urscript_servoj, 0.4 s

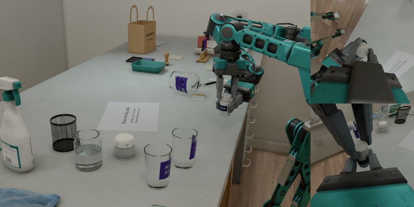R joints 104 35 -125 128 -1 -62 -67, 497 -46 108, 87 39 -32, 41 -91 0, 36. L joints 96 0 -81 64 -89 101 -46, 497 -46 150, 1 0 -100, 94 -35 1, 37. Torso joints 208. Camera 1206 875 557, -41 -84 -36, -90 43 1
servoj([1.8097, 0.6027, -2.1843, 2.2300, -0.0166, -1.0850, -1.1719]) # right
rq_move(156) # right
servoj([1.6775, -0.0012, -1.4076, 1.1127, -1.5580, 1.7591, -0.8097]) # left
rq_move(155) # left
set_torso([0.208])

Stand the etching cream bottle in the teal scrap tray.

servoj([1.8252, 0.6719, -2.2098, 2.2169, -0.1120, -0.9078, -1.1850]) # right
rq_move(172) # right
servoj([1.6778, -0.0030, -1.4077, 1.1081, -1.5547, 1.7619, -1.7377]) # left
rq_move(168) # left
